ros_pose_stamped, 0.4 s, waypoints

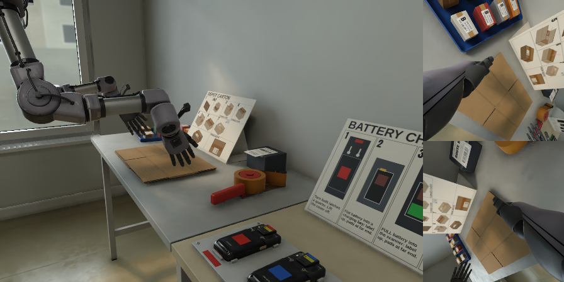R 511 -277 160, 23 97 -9, 45 -19 -87, 28, tips 55 104 74, 30 140 101, 5 153 102, -20 145 97, -44 122 85. L 510 156 152, 17 -96 -21, -46 -27 85, 27, tips 54 -105 74, 30 -140 101, 5 -153 102, -20 -145 98, -44 -119 89. Base. Camera 82 -1255 434, 49 83 -26, 86 -51 1
right_pose: {position: {x: 0.5107, y: -0.2766, z: 0.1604}, orientation: {x: -0.732, y: -0.099, z: -0.240, w: 0.629}}
right_gripper: {position: 0.0279}
right_thumb: {thumb_x: 0.0553, thumb_y: 0.1037, thumb_z: 0.0741}
right_index: {index_x: 0.0299, index_y: 0.1402, index_z: 0.1009}
right_middle: {middle_x: 0.0050, middle_y: 0.1531, middle_z: 0.1021}
right_ring: {ring_x: -0.0201, ring_y: 0.1447, ring_z: 0.0975}
right_little: {little_x: -0.0443, little_y: 0.1223, little_z: 0.0850}
left_pose: {position: {x: 0.5100, y: 0.1557, z: 0.1521}, orientation: {x: 0.768, y: -0.134, z: 0.214, w: 0.589}}
left_gripper: {position: 0.0272}
left_thumb: {thumb_x: 0.0539, thumb_y: -0.1045, thumb_z: 0.0742}
left_index: {index_x: 0.0299, index_y: -0.1401, index_z: 0.1011}
left_middle: {middle_x: 0.0050, middle_y: -0.1534, middle_z: 0.1018}
left_ring: {ring_x: -0.0201, ring_y: -0.1447, ring_z: 0.0977}
left_little: {little_x: -0.0436, little_y: -0.1194, little_z: 0.0889}
base: {forward: 0.0000, left: 0.0000, turn_left: 0.000}

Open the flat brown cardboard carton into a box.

right_pose: {position: {x: 0.5207, y: -0.2841, z: 0.1609}, orientation: {x: -0.733, y: -0.078, z: -0.230, w: 0.635}}
right_gripper: {position: 0.0280}
right_thumb: {thumb_x: 0.0559, thumb_y: 0.1033, thumb_z: 0.0743}
right_index: {index_x: 0.0299, index_y: 0.1428, index_z: 0.0971}
right_middle: {middle_x: 0.0050, middle_y: 0.1532, middle_z: 0.1019}
right_ring: {ring_x: -0.0206, ring_y: 0.1451, ring_z: 0.0975}
right_little: {little_x: -0.0447, little_y: 0.1217, little_z: 0.0856}
left_pose: {position: {x: 0.5286, y: 0.1407, z: 0.1570}, orientation: {x: 0.760, y: -0.101, z: 0.215, w: 0.605}}
left_gripper: {position: 0.0278}
left_thumb: {thumb_x: 0.0554, thumb_y: -0.1037, thumb_z: 0.0742}
left_index: {index_x: 0.0299, index_y: -0.1427, index_z: 0.0972}
left_middle: {middle_x: 0.0050, middle_y: -0.1533, middle_z: 0.1014}
left_ring: {ring_x: -0.0205, ring_y: -0.1447, ring_z: 0.0975}
left_little: {little_x: -0.0448, little_y: -0.1222, little_z: 0.0850}
base: {forward: -0.0001, left: 0.0000, turn_left: 0.000}
